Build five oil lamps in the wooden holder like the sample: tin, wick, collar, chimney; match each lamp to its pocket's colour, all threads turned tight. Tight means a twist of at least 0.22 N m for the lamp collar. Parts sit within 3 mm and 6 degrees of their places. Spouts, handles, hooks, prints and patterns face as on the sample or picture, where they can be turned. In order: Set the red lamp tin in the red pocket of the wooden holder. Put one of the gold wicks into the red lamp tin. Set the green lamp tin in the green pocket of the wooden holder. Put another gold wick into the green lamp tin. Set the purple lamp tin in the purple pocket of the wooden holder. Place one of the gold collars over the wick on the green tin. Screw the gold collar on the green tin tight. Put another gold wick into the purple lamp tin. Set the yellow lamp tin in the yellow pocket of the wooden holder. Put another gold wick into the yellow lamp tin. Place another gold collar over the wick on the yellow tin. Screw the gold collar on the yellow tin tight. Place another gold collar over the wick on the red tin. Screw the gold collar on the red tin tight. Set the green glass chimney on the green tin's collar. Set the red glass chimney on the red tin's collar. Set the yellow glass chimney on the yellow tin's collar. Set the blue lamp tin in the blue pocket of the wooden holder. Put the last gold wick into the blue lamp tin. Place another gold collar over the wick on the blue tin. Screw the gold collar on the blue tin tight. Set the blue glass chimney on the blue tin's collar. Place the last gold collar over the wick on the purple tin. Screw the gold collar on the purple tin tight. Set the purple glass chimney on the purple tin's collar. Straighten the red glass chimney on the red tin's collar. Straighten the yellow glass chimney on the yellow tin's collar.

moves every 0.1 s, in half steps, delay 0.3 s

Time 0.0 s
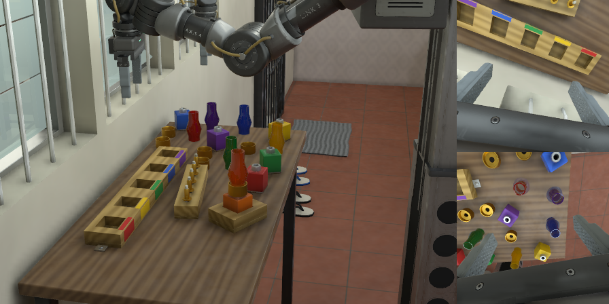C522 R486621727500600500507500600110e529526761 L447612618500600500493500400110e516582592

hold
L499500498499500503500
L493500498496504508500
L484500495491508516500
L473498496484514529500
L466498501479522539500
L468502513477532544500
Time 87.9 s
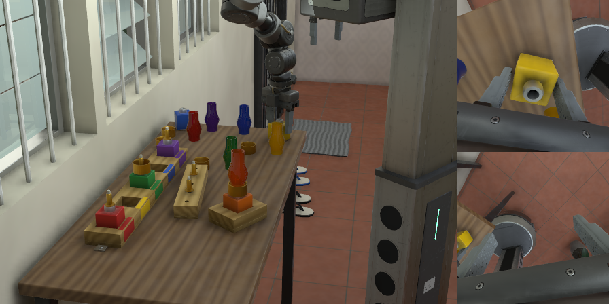C522 R583621788500600500575500566110e637526782 L541675720500600500573500432052e511570680

hold
L498482499500500500490
L497462496
L489432486500498500500
L479410471500496500500
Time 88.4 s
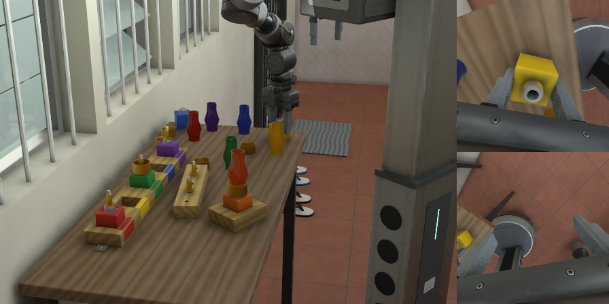C522 R583621788500600500575500566110e637526782 L541675720500600500573500432050e512570680

L461406453500492500500
L449418437500490500500
L438434422498490499500
L433446415498490499500e406448455
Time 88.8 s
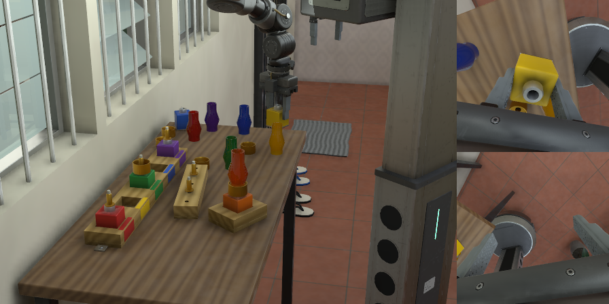C522 R583621788500600500575500566110e637526782 L538660717500600501575501433050e502563680

L431458410498490499500e411450449
L430464407498490499500
L427472405497490501500
L427478405497490501500
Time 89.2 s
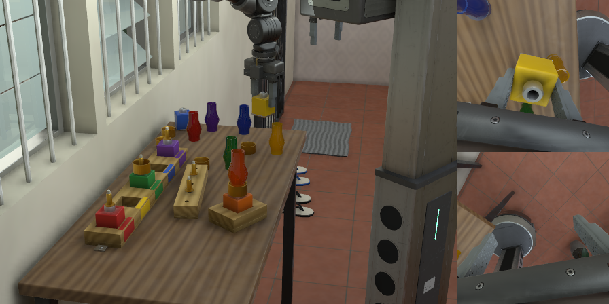C522 R583621788500600500575500566110e637526782 L526647702500600501579501439050e482554672

L427482405500488500500
L428484406500488500500
L428486406498490499500
L427488405498490499500
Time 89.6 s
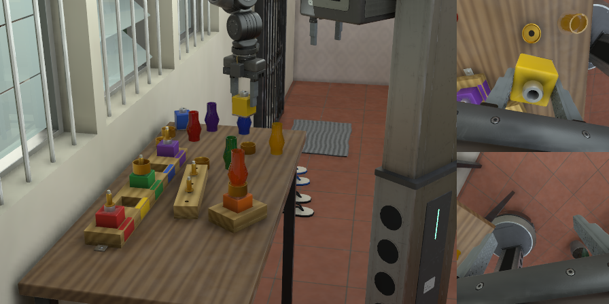C522 R583621788500600500575500566110e637526782 L511642683500600500583500445050e466548657

L428490408500490500500e450478381
L427492405499490502500e458476378
L429494409500490500500e469486366
L428496406500490500500e479492353
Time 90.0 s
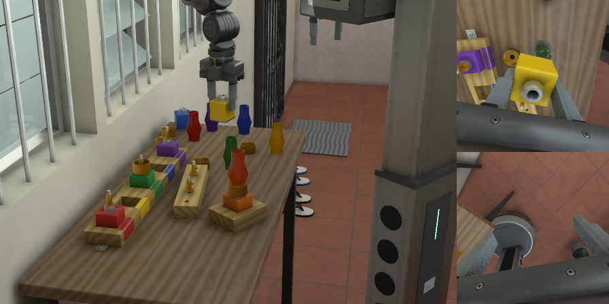C522 R583621788500600500575500566110e637526782 L497639664501600501587500451050e452545635

L427500405500490500500e490486354
L428502408500490500500
L428504406499490502500
L429506409499490502500
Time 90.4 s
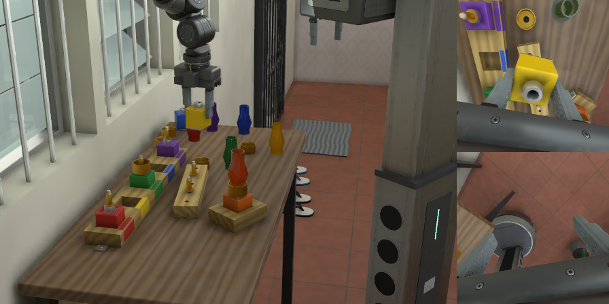C522 R583621788500600500575500566110e637526782 L482638645500600501591500458050e445541607

L428510408500490500500
L428516408500490500500
L429522409500490500500
L430532411499490502500
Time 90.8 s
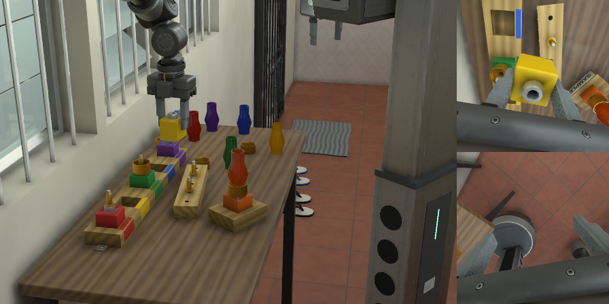C522 R583621788500600500575500566110e637526782 L467639625500600500593500464050e447538580

L435544416499490502500
L440558423500490500500
L452574440500490500500
L465580458500490500500e494528521
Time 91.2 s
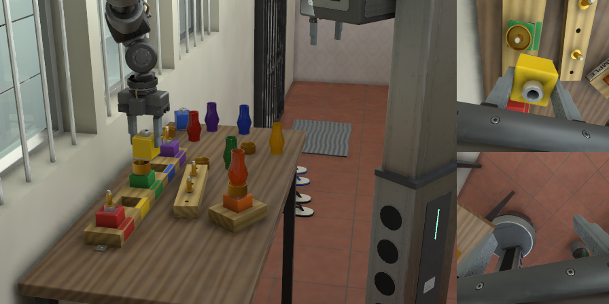C522 R583621788500600500575500566110e637526782 L452645607500600500596500471050e453535561

L484566479499492502500e490526529
L493544492
L500522500
L502506501500498500500
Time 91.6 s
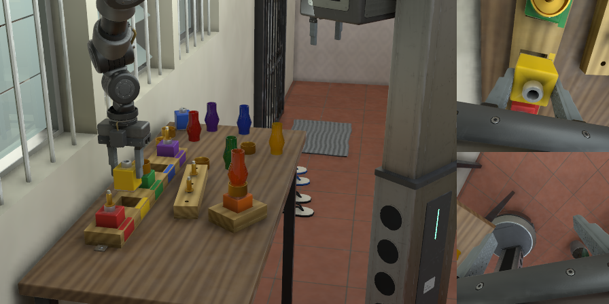C522 R583621788500600500575500566110e637526782 L444658596501600500597500477050e454539560

hold
hold
hold
L502506501
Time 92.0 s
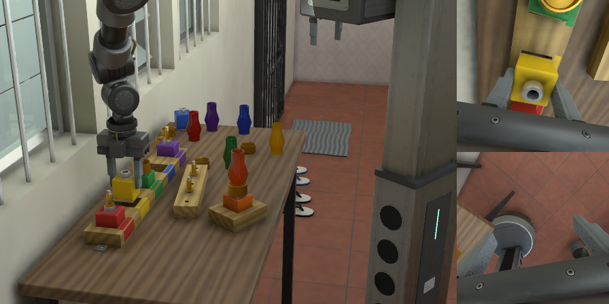C522 R583621788500600500575500566110e637526782 L443664595500600500598500479050e453542563

L502516501
L503532499501502498500
L503540499
L500536500502500501500
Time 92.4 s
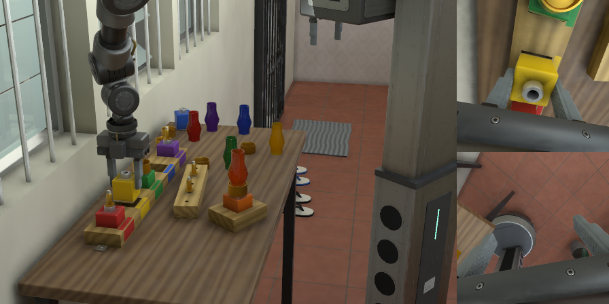C522 R583621788500600500575500566110e637526782 L443665595500600500598500479050e453542563

L500522500
L500508500
hold
hold
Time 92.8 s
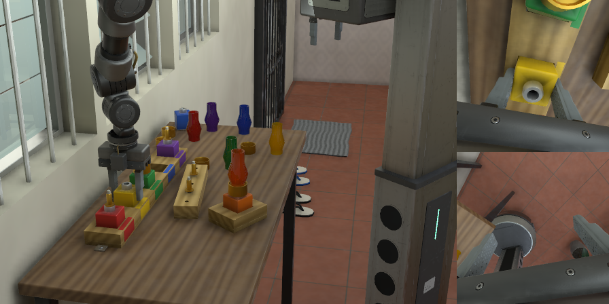C522 R583621788500600500575500566110e637526782 L443672595500600501598500479050e453547567

hold
hold
L500502500500500500512
hold
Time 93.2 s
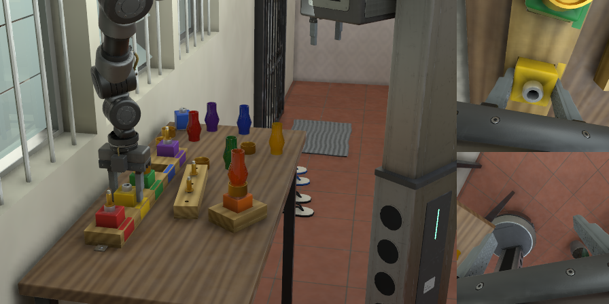C522 R583621788500600500575500566110e637526782 L443672595500600501598500479050e453547567

hold
hold
L500490500
L500476500
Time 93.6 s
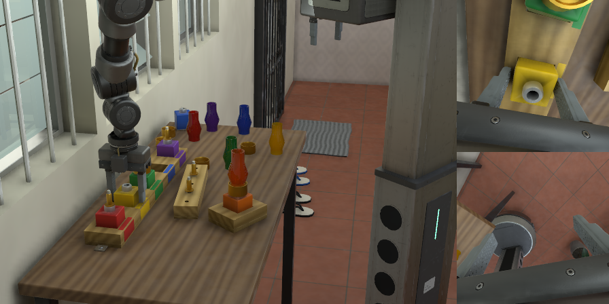C522 R583621788500600500575500566110e637526782 L444672595500600501598500479062e453548567

L502452501
L504426500
L517418506500496500500
L540428513500488500500
